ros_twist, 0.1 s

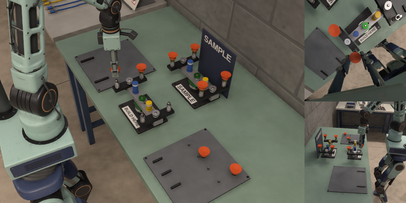R 350 180 1045, 0 0 -100, -35 -94 0, 39. Base. Camera 32 -833 1935, 30 63 -72, 90 -43 0

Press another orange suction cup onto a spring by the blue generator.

twist: {linear: {x: 0.001, y: 0.001, z: -0.043}, angular: {x: 0.00, y: 0.00, z: 0.00}}
gripper: {position: 0.039}
cmd_vel: {linear: {x: 0.000, y: 0.000}, angular: {z: 0.00}}
